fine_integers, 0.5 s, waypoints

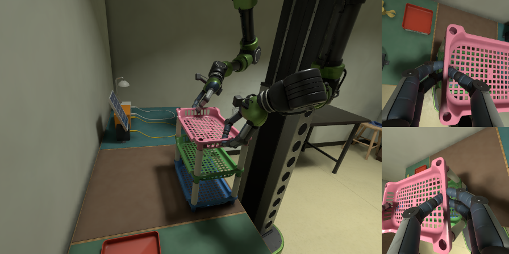R 343 -75 277, 67 20 -71, -19 -88 -43, 1, tips 0 -10 145, 12 10 146, -12 6 146. L 403 185 273, 45 -26 -85, -22 -96 17, 0, tips 0 10 144, 12 -11 145, -12 -3 144. Base. Camera 752 547 538, -48 -77 -42, -87 50 7
34260,-7506,27735,-25743,4873,-9559,71,0,-972,14460,1152,998,14584,-1151,619,14597,40302,18516,27344,28128,-2576,7179,29,0,1024,14400,1151,-1095,14538,-1152,-334,14449,0,0,0

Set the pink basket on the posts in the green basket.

34166,-7510,27708,-25730,4864,-9533,1246,0,-1762,14540,1151,1788,14626,-1152,1504,14642,40273,18509,27311,28136,-2598,7156,1206,0,1791,14455,1151,-1862,14582,-1152,-1328,14508,8,1,-1
